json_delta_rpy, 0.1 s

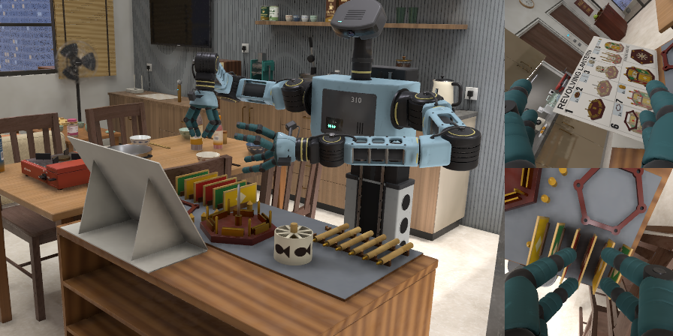R 404 -354 239, 16 6 -98, 33 -94 0, 24, tips 19 -20 131, 19 20 131, -19 20 131, -19 -20 131. L 570 -6 272, 53 -85 -4, -53 -29 -80, 112, tips 18 66 131, 19 -66 131, -19 -66 131, -19 66 131. Base. Camera 1582 962 590, -71 -66 -25, -68 73 2

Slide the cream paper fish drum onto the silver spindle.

{"right": {"position": {"x": 0.2, "y": 0.2, "z": 0.3}, "grip": 0.22}, "left": {"position": {"x": 6.2, "y": 10.3, "z": -18.5}, "rotation": {"roll": 2.6, "pitch": 6.2, "yaw": 5.9}}}
